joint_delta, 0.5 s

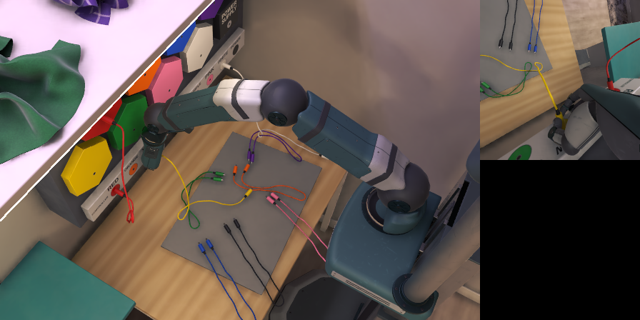R joints -11 54 73 36 -102, 715 95 302, 46 -51 -73, -13 77 -62, 0, tips 20 36 105, 19 57 107, 7 45 63. Torso joints 836. Base. Camera 95 681 1493, 27 -48 -83, -86 -51 1

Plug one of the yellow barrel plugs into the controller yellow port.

R500496507494501500t501499500i500501500m500500501 B500500500
